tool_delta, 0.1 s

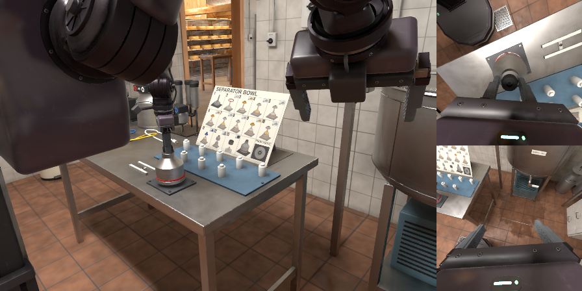R 169 96 379, 36 73 58, 89 -8 -45, 110. L -189 352 974, 0 100 0, -30 0 95, 42. Base. Camera 1250, -1 34 94, 100 4 0

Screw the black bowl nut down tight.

R500500500500500500500 L500500500500500499485 B500500500
